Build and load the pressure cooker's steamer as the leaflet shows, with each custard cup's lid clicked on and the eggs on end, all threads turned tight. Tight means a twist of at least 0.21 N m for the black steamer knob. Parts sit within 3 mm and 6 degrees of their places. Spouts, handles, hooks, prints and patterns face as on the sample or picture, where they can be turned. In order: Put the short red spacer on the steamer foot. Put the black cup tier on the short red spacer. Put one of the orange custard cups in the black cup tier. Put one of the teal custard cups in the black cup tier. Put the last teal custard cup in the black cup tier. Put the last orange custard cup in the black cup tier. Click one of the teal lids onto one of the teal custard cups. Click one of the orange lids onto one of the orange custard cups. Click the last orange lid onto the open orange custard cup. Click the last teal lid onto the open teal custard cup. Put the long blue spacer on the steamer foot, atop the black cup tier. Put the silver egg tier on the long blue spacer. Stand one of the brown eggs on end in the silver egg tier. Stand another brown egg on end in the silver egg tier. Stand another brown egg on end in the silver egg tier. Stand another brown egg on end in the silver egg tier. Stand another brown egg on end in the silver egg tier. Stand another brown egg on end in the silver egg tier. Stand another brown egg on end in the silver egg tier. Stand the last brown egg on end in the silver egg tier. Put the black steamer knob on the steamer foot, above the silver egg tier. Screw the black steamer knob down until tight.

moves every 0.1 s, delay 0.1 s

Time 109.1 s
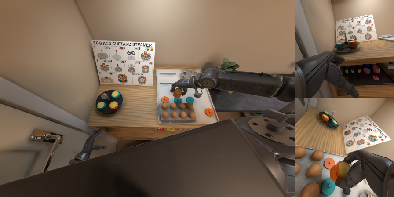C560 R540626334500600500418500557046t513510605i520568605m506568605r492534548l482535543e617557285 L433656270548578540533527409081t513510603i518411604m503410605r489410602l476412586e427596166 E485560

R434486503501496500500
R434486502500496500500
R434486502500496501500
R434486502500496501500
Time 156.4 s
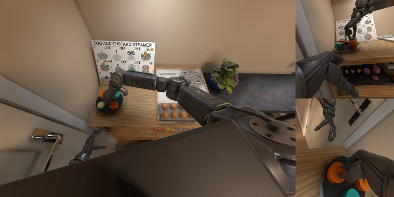C560 R442640321498600499412498452003t513527604i513548605m506537556r491535550l482534545e532590314 L433656270548578541533527410081t513510603i518411604m503410605r489410602l476412586e427596166 E485560

Rt501510497i502490496m500500498r500501498l500501499
Rt501512497i502489496
R501512500t501513496i502488495m500500498l500501499
R501508500r500500499
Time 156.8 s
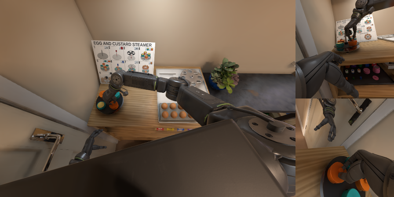C560 R442640321498600499412498452002t513527604i513548605m506538553r492536548l482535544e532590314 L433656270548578541533527410081t513510603i518411604m503410605r489410602l476412586e427596167 E485560

R501503500l500500499
R501498500i502488496
R501494500
R501492499
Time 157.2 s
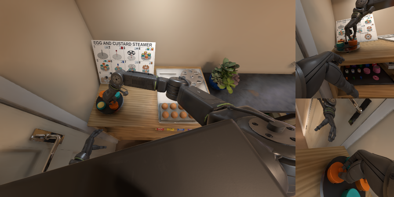C560 R443639321498600499412498452001t513529604i513547605m506537553r492536547l482535543e534590313 L433656270548578540533527409081t513510603i518411604m503410605r489410602l476412586e428596166 E485560

R501492499t500509497i502490496
R502494499t500506499i501493498
Rt500504499i501495498m500500501r500500501l501500501
Rm500500502l501500502
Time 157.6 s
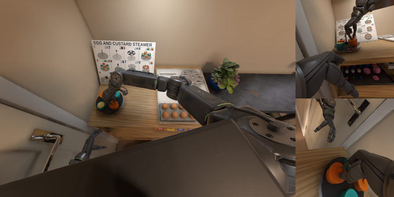C560 R443637321498600499412498452002t513528605i514547605m506537553r492536548l482535543e534589314 L433656270548578540533527409081t513510603i518411604m503410605r489410602l476412586e428596166 E485560

R501499499t501506498m500500503r500499502
Rl500499501
hold
hold
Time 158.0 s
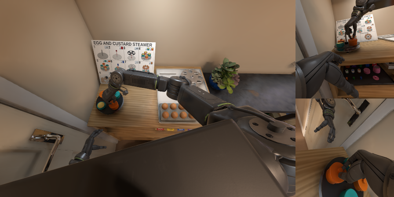C560 R443637320498600499412498452002t513528604i514548605m506537556r492535549l482534545e534589314 L433656270548578540533527409081t513510603i518411604m503410605r489410602l476412586e428596166 E485560

R501502500
R501505500
R501506500
R501505499t501504499i501496499
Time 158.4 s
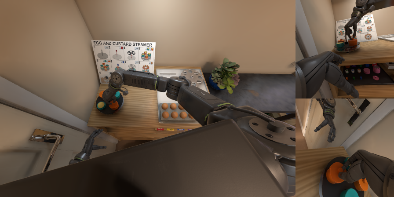C560 R443639321498600499412498452002t513528604i514548605m506537556r492535549l482534545e534590313 L433656270548578540533527409081t513510603i518411604m503410605r489410602l476412586e428596166 E485560

Rt500501500i500499500
Rt500499500i500501500
Rt500499500i500501500
Rt500498500i500502500
Rt500498500i499502500
Rt500494500i499507500m500500501r500500501l500500501
